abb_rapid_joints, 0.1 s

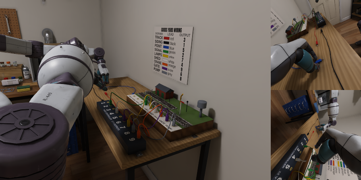R joints 90 51 -66 134 50 -56 -21, 622 -34 180, 67 0 -74, -1 100 0, 17, tips 21 31 154, 23 84 155, 9 54 93. L joints 90 58 -67 70 114 -77 -73, 749 441 25, -9 -2 -100, -20 98 0, 10, tips 21 -37 153, 23 -79 155, 9 -55 92. Torso joints 429. Base. Camera 417 -832 445, 41 85 -33, 90 -43 1
T_ROB_R: MoveAbsJ [89.7,51.5,-66.1,134.4,50.3,-56.4,-21.5], vmax, fine, tool0;
T_ROB_R: g_MoveTo 17.5;
T_ROB_R: Set_thumb [21.0,31.3,153.6];
T_ROB_R: Set_index [22.5,84.4,155.0];
T_ROB_R: Set_middle [9.0,53.8,92.9];
T_ROB_L: MoveAbsJ [90.5,58.4,-67.0,70.2,114.2,-77.0,-73.2], vmax, fine, tool0;
T_ROB_L: g_MoveTo 10.1;
T_ROB_L: Set_thumb [21.1,-36.7,153.5];
T_ROB_L: Set_index [23.2,-79.4,154.7];
T_ROB_L: Set_middle [8.9,-54.9,92.5];
Set_torso [429.1];
Set_base [0.0,0.0,0.0];

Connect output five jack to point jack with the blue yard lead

T_ROB_R: Set_thumb [21.2,31.2,153.6];
T_ROB_R: Set_index [22.3,84.6,155.0];
T_ROB_R: Set_middle [8.9,53.8,93.0];
T_ROB_L: MoveAbsJ [90.0,58.1,-66.9,69.9,114.1,-76.7,-73.6], vmax, fine, tool0;
T_ROB_L: g_MoveTo 10.4;
T_ROB_L: Set_thumb [21.1,-36.5,153.5];
T_ROB_L: Set_index [22.8,-79.7,154.7];
T_ROB_L: Set_middle [8.9,-54.8,92.5];
Set_base [-0.1,-0.1,0.0];
